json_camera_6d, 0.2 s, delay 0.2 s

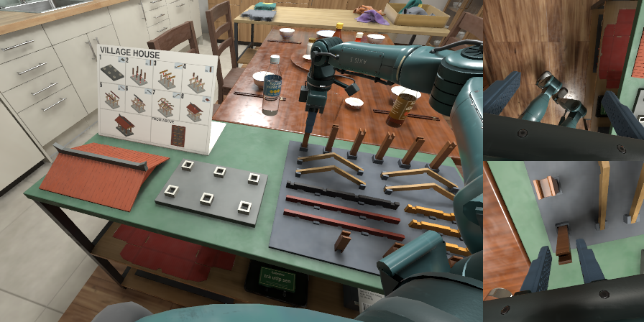R 206 -110 697, 0 73 68, -27 65 -71, 34. L -447 76 241, -1 73 68, 48 -60 64, 110. Base. Head -26 43. Camera 498, 0 -73 -68
{"right": {"position": [0.206, -0.110, 0.697], "rotation": [0.963, 0.184, -0.197, -0.270, 0.653, -0.708], "gripper": 0.034}, "left": {"position": [-0.447, 0.076, 0.241], "rotation": [-0.875, -0.336, 0.348, 0.484, -0.597, 0.640], "gripper": 0.110}, "base": [0.000, 0.000, 0.000], "head": [-0.452, 0.751]}

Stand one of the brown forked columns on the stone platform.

{"right": {"position": [0.206, -0.104, 0.703], "rotation": [0.963, 0.185, -0.196, -0.270, 0.654, -0.707], "gripper": 0.034}, "left": {"position": [-0.447, 0.077, 0.240], "rotation": [-0.875, -0.337, 0.348, 0.484, -0.597, 0.640], "gripper": 0.110}, "base": [0.000, 0.000, 0.000], "head": [-0.451, 0.751]}
